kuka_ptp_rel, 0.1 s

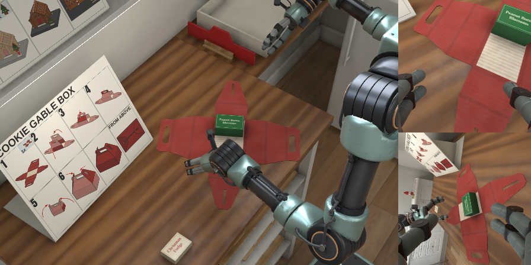R joints 23 11 74 70 -88 78, 569 -125 1066, 14 85 -50, 27 -52 -81, 69, tips 0 -44 146, 12 42 146, -12 42 146. L joints -13 19 106 36 -60 60, 465 249 944, 50 -31 -81, -51 -86 2, 102, tips 0 60 145, 12 -59 147, -12 -59 147. Torso joints 906. Base. Camera -205 1026 2280, 44 -48 -76, -74 -67 0

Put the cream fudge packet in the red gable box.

R: GRIP(69.5)
L: PTP_REL {A1 -2.18, A2 3.94, A3 0.77, A4 0.19, A5 2.23, A6 5.44}
L: GRIP(102.8)
